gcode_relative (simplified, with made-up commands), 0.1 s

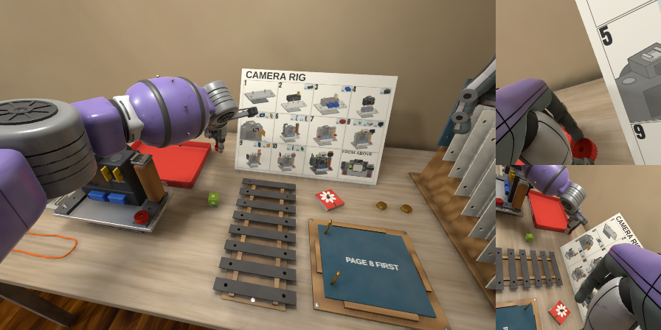R 388 -272 320, 0 0 -100, 76 64 0, 22, tips 15 21 124, 15 72 125, 6 43 74, -10 40 66. L 727 90 69, 7 2 -100, -93 -35 -7, 11, tips 15 -29 124, 16 -66 125, 6 -44 63, -10 -42 57. Base. Head 0 40. Camera 189 0 439, 77 0 -64, 0 -100 0

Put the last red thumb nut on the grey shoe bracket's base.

T1 G91 G1 X0.0 Y0.0 Z0.0 A0.0 B0.0 C0.0 S21.9
T2 G91 G1 X-16.3 Y10.2 Z14.2 A0.0 B0.0 C0.0 S0.0
